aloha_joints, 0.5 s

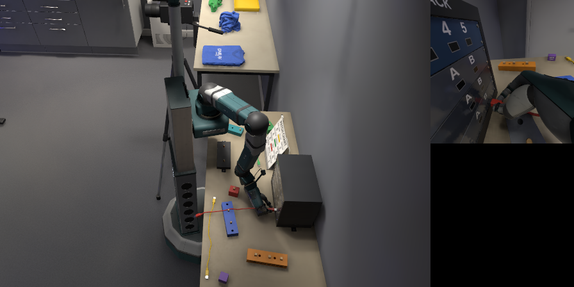R joints 68 72 122 -70 63, 274 -428 50, 69 -27 -67, -40 -92 -4, 1, tips 16 36 124, 16 58 125, 7 45 62. Torso joints 836. Base. Camera -210 -1198 1423, 17 67 -73, 97 -23 2
[1.184, 1.262, 2.124, -1.221, 1.105, 0.01, 0.016, 0.036, 0.124, 0.016, 0.058, 0.125, 0.007, 0.045, 0.062, 0.836, 0.000, 0.000, 0.000]

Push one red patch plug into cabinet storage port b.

[1.180, 1.260, 2.121, -1.216, 1.106, 0.00, 0.022, 0.078, 0.099, 0.026, 0.016, 0.097, 0.007, 0.045, 0.062, 0.836, 0.000, 0.000, 0.000]
